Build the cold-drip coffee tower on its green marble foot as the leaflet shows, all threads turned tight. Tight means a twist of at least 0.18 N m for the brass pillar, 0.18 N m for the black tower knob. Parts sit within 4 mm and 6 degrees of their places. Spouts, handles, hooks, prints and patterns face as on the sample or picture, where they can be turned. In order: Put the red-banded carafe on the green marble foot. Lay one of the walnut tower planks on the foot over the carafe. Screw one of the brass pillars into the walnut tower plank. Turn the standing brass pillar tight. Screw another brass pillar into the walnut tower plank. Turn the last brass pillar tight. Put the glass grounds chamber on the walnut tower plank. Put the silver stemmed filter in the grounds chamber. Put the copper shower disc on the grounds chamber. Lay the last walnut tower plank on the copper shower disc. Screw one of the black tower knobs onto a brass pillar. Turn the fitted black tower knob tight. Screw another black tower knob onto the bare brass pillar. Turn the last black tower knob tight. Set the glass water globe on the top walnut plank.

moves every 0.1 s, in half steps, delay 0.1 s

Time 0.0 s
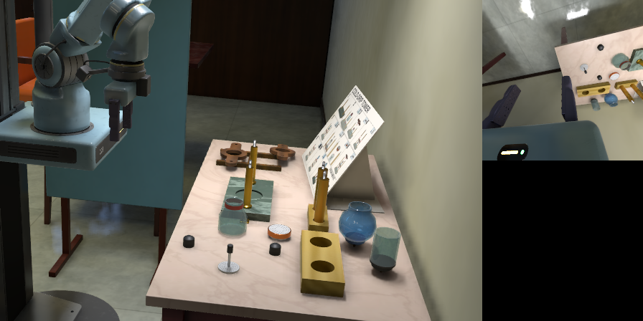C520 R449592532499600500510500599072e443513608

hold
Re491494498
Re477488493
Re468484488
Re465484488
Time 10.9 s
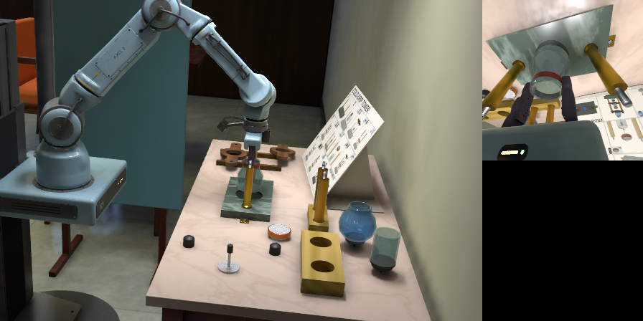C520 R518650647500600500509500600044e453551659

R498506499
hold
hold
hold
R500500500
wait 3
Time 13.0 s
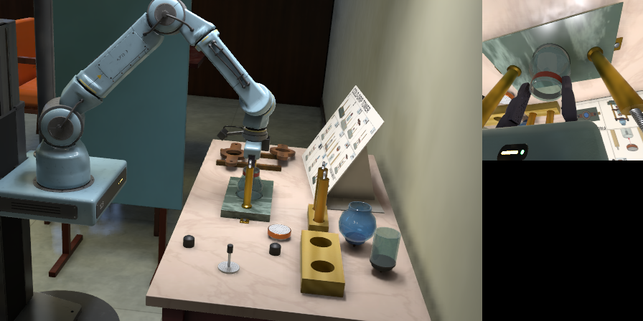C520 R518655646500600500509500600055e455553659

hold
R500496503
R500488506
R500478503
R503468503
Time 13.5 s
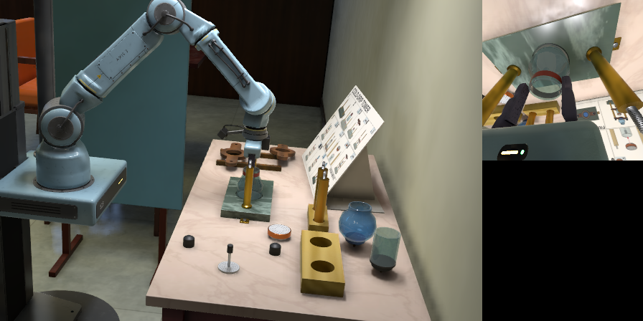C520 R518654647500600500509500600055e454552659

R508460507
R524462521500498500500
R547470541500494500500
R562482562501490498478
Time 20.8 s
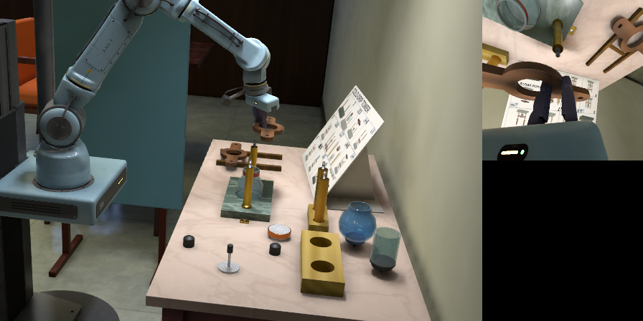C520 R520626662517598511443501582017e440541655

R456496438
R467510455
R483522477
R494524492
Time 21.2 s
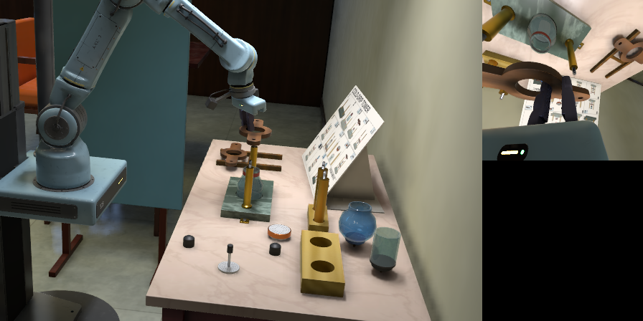C520 R512626650518598512443501582017e431536648

R500520500
R500514500
R500510500
R500506500
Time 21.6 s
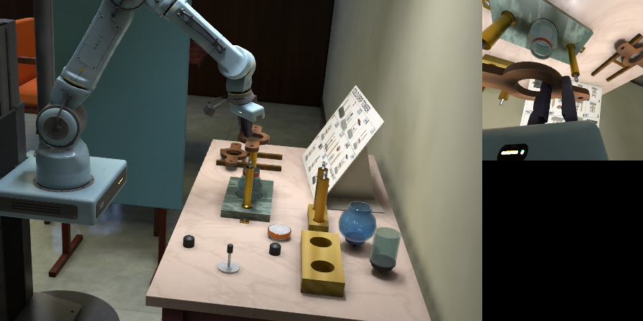C520 R511630650517598511443501582017e433537648

R500502500
hold
R500502500
hold
hold
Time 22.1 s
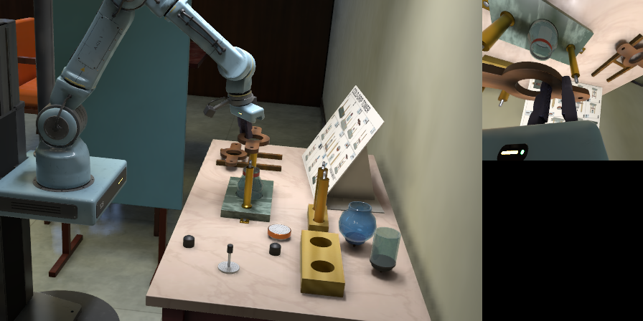C520 R511630650517598511443501582017e433537648

hold
R501506498
R501514498502502501500
R500520500
R500520500499502502500
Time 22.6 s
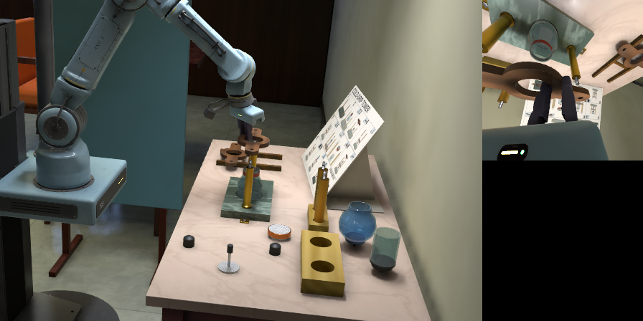C520 R511632650517598512443500582017e434538648

R500518500
R500514500
R500512500
R500510500
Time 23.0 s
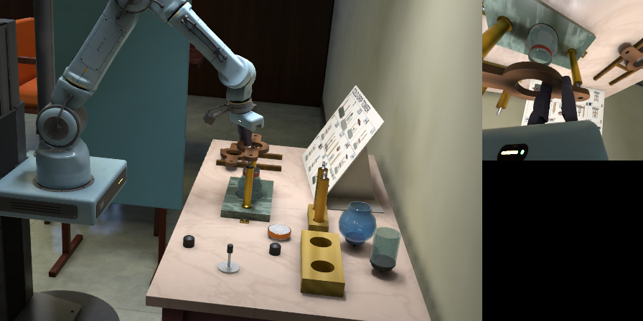C520 R511636650516598511444500583017e436539648

R500506500
hold
hold
R500508500
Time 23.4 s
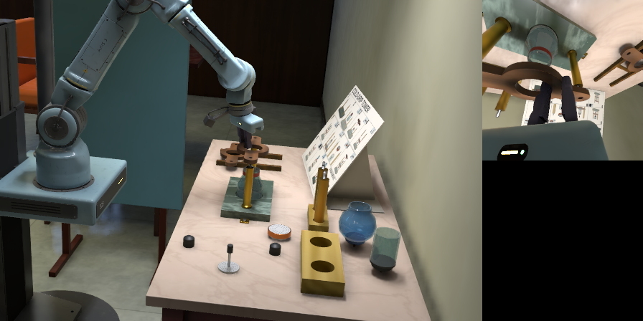C520 R511637650516598511444500583017e437539648

R500514500e508504507
R500518500
R500516500
R500510500
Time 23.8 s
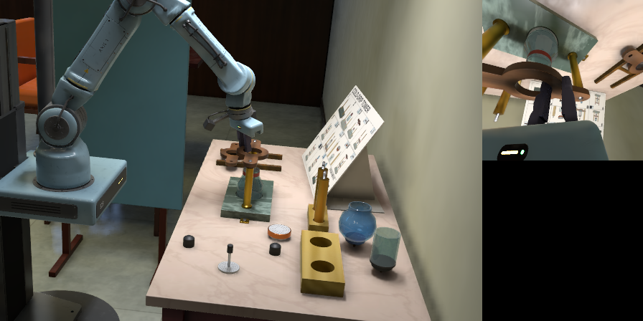C520 R511640650516598511444500583017e438540649

hold
hold
R500502500500500500510
R500502500500500500509
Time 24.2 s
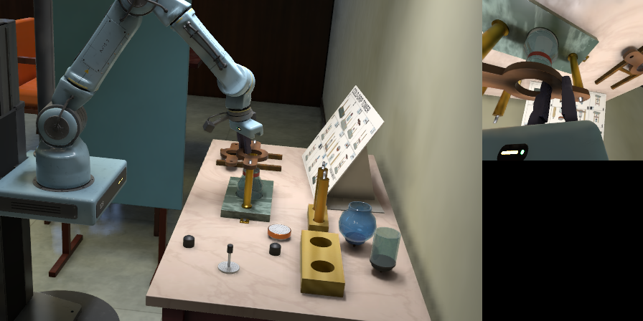C520 R511641650517598511444500583017e439540649

hold
hold
R499498502
R499496504
R499488504
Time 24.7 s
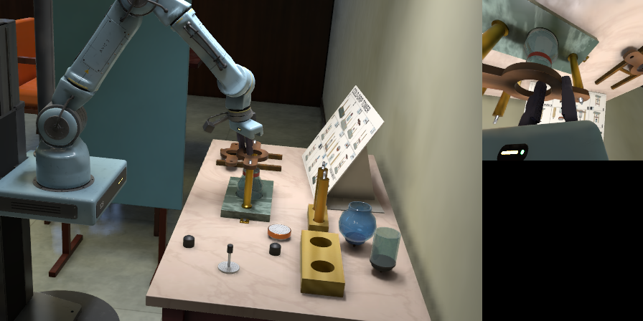C520 R511641650517598511444500583026e439540649

R499478502
R504466495
R515454492500498500500
R536452481497492503520
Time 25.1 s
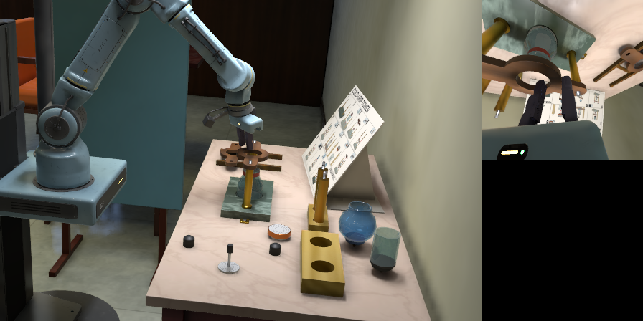C520 R511637650517598511444500583026e437539649

R563456465493482505500
R582468452491474508500
R587478449491472508500
R587484449491472508500
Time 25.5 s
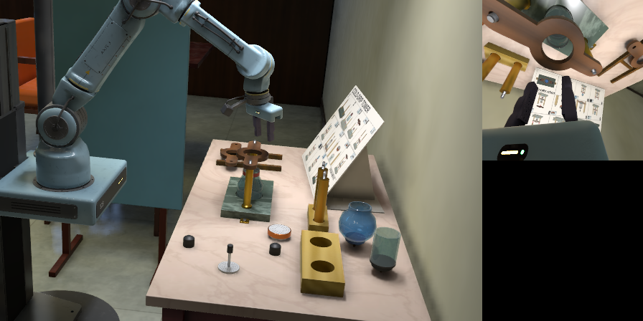C520 R523627643512599508434502575046e443543646

R585490452491472508500
R581494454492474506500
R574498458493476505500
R564500463495480506500
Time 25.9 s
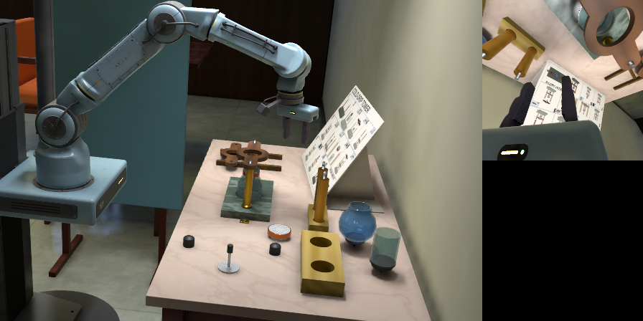C520 R542625632505600504420502560046e460557641

R557504468495484506500
R553512470497488503500
R544516474499494502500
R527520484
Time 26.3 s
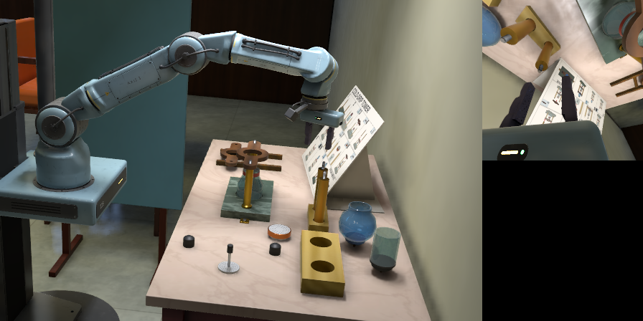C520 R556626624500600501413500548046e476580636

R510522498
R502516501
R500512500
R500508500
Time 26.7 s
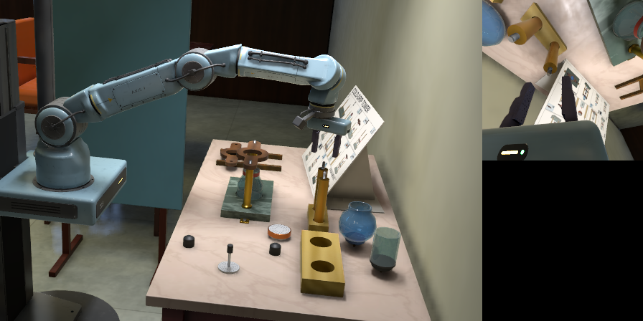C520 R558630623500600500412500548046e478583636

R500504500498498499500
hold
R500500500500500500500
hold
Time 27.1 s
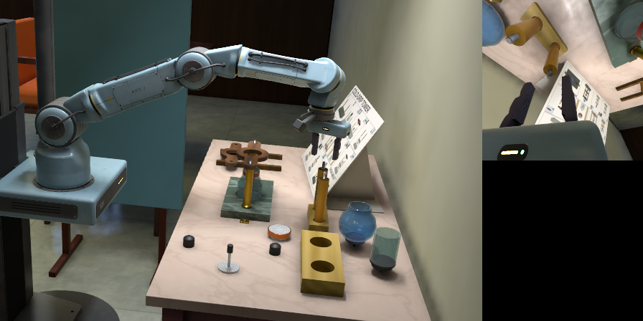C520 R558631623500600500412500548046e477582636

hold
hold
R500512500
R503524500
R505542497
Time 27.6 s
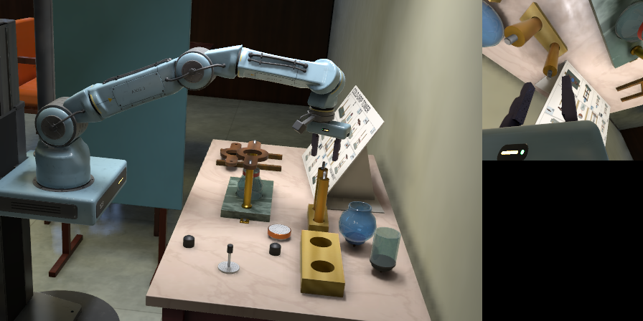C520 R558633623500600500412500548046e477582636

R505554497
R505554497
R507544498
R507532498
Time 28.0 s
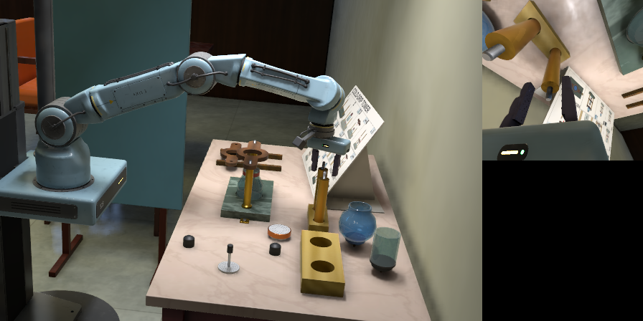C520 R559644622500600500412500548046e479586635

R507522498
R504510498
hold
hold
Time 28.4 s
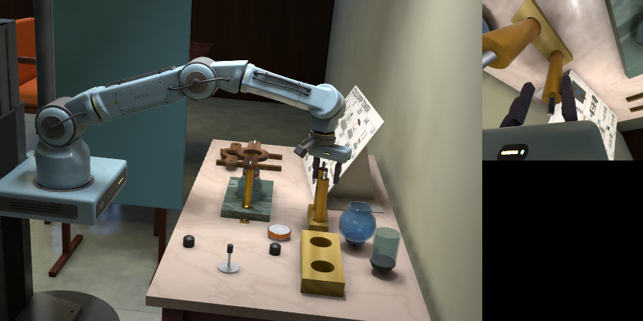C520 R560647622500600500412500548046e480588635

R500500500500500500484
R500502500
hold
hold
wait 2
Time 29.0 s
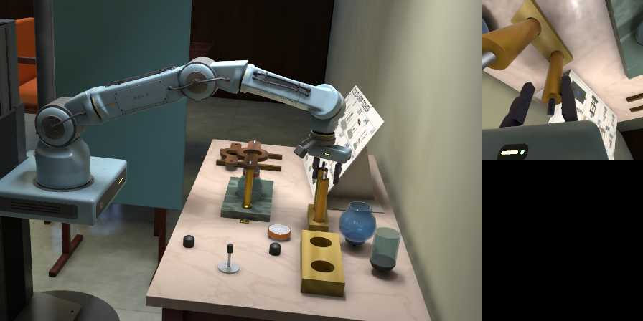C520 R560648622500600500412500548040e480588635

hold
hold
R500500500500500500484
hold
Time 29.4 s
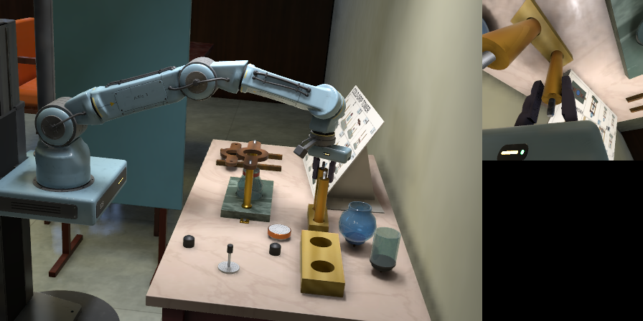C520 R560648622500600500412500548030e480588635

hold
hold
hold
hold
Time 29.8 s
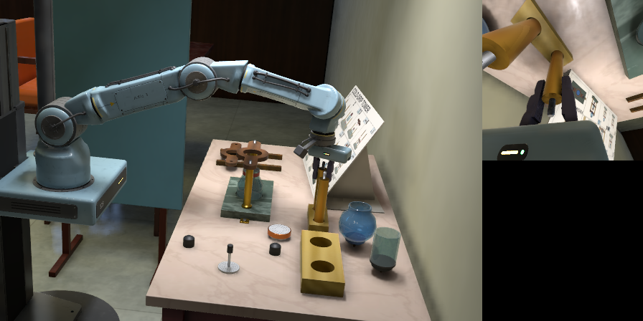C520 R560648622500600500412500548025e480588635

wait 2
R500488500
R500474500
R500460500
R499452502
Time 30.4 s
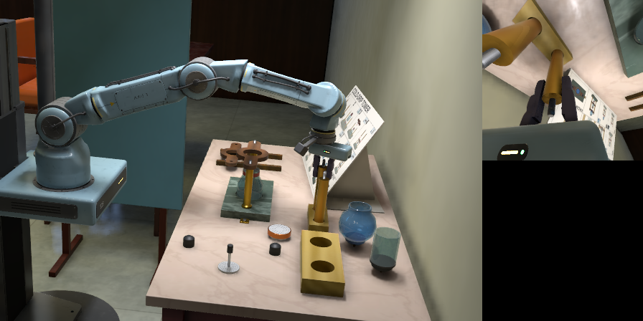C520 R560645622500600500412500548024e480588635

R489444509500494500500
R479438518500486500500
R460434534500466500500
R446432546500446500500
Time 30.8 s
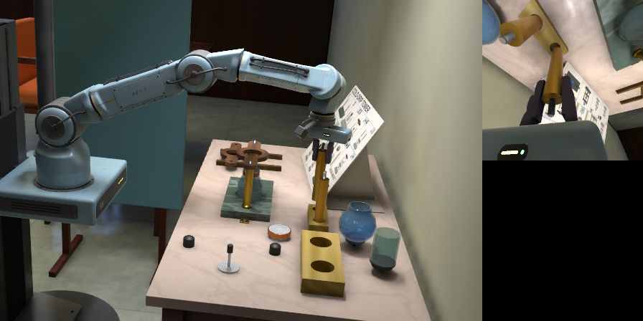C520 R558633624500600500410500543024e477582636

R436432555500434500500
R434438557500430500500
R430442558500428500500
R429442560500428500500
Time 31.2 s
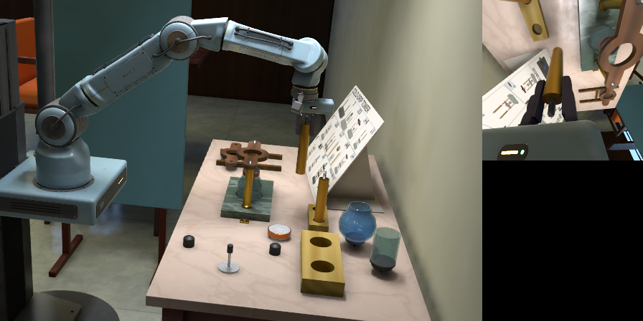C520 R544618637500600500400500492024e460557641

R432448560500432500500
R430450561500432500500
R428454561500436500500
R430458558500444500500
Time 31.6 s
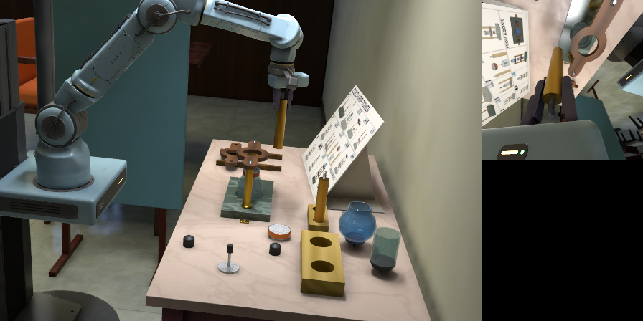C520 R530608648500600500414500448024e449547643

R445474548500464500500
R461492535500484500500
R480508520
R493518508502500501500
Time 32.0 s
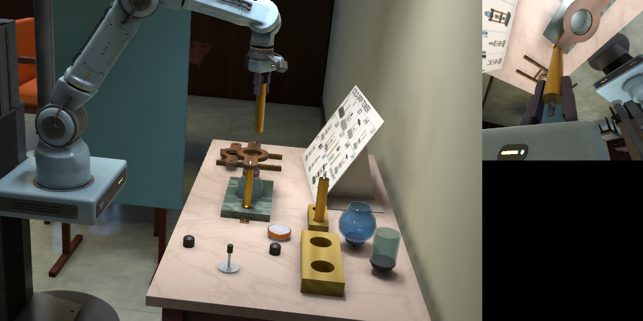C520 R518603659500600499433500426024e438540645

R500520500502500501500
R501514498
R500508500
hold
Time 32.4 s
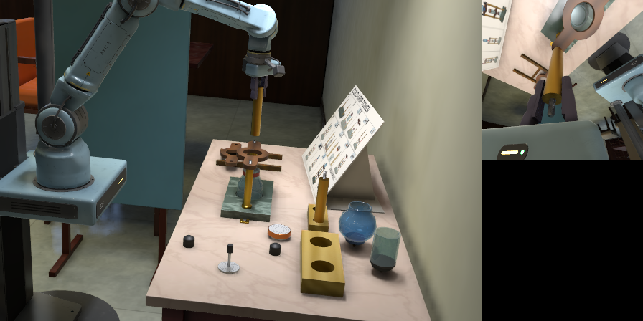C520 R517606660500600500433500425024e438540645

R500502500
hold
hold
hold
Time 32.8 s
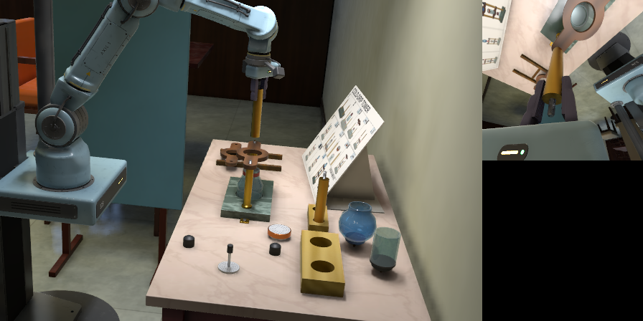C520 R517607660500600500433500425024e438540645

hold
R503506500
R503510500e505504507
R503514500e505502507
R500512500
R498512499
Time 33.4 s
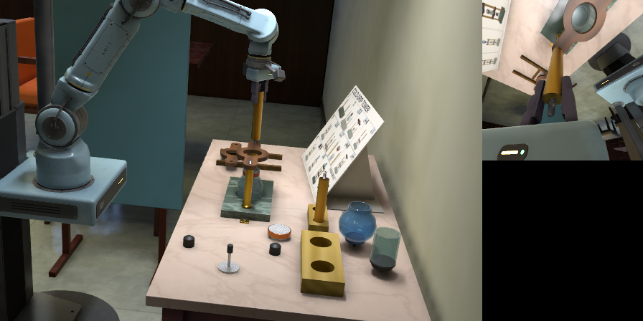C520 R518609660500600500433500425024e439540646

R500510500502500501500
R500508500
hold
hold
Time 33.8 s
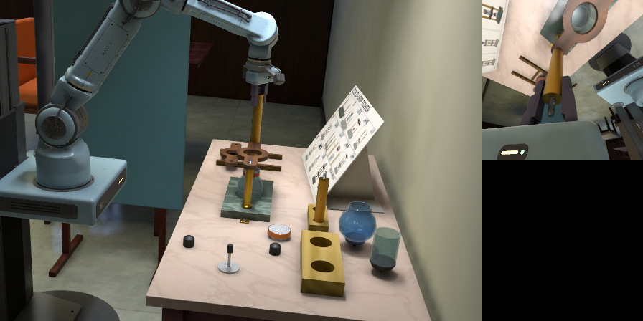C520 R517611660499600500433500425024e440540646

R497502503500544500500
R495502509500588500500
R495502512500604500500
R498502511500604500500
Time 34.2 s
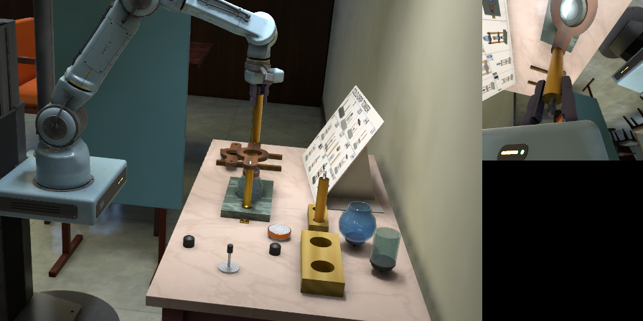C520 R517611661500600500409500458024e439540648

R499502510500604500500
R501502511500604500500
R504502511500604500500
R506502511500602500500
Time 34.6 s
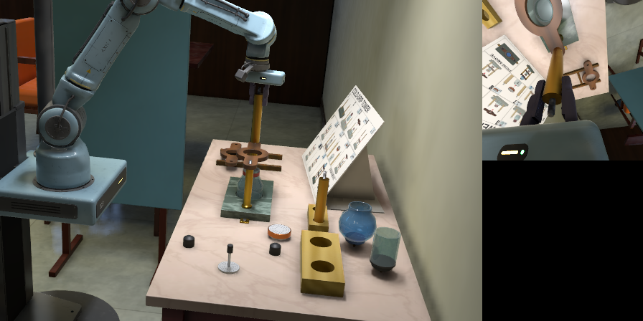C520 R517611663500600500406500534024e438540653

R508502509500604500500
R509502508500604500500
R510502506500608500500
R511502502500608500500
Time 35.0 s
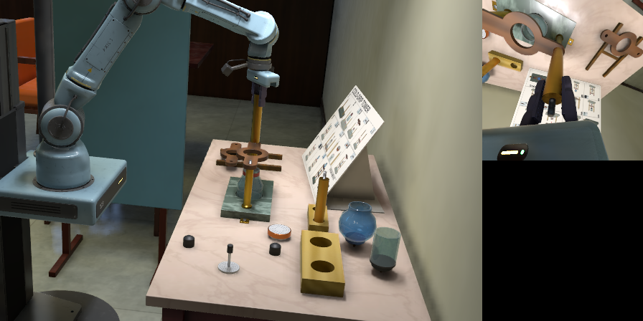C520 R518611665500600499467501594024e439541659

R513502501500608500500e508510531
R511502499500610500500
R511502496500610500500
R511502494500612500500
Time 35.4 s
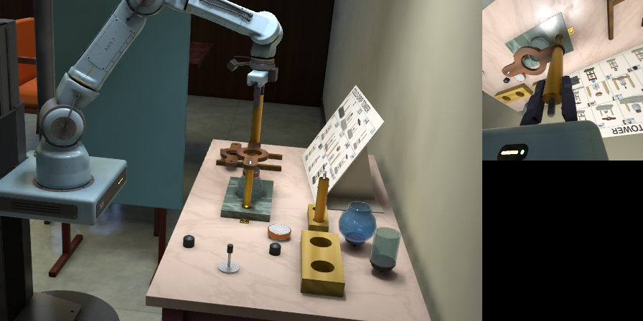C520 R521611665500600499546501589024e441543665

R509502492500614500500
R508502491500616500500
R505502488500616500500
R502502489500620500500
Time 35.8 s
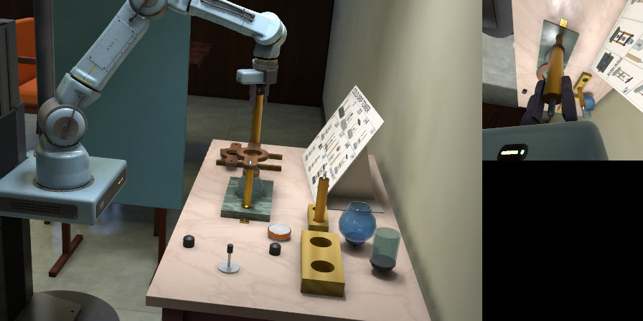C520 R522611663499600499594501533024e442545668

R499502489500618500500
R496502489500620500500e502514537
R494502489500618500500
R492504491500618500500
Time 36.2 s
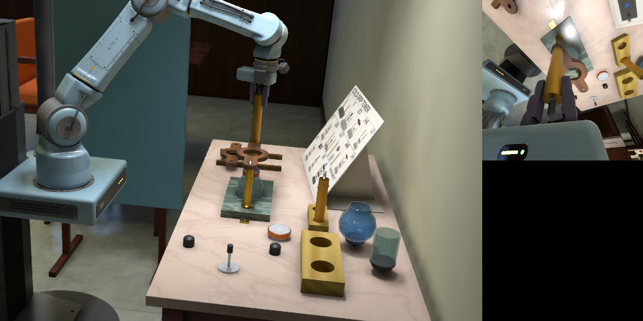C520 R522611660499600499585500448024e443547675

R490504494500612500500
R493504496500582500510
R497504500500538500509
hold
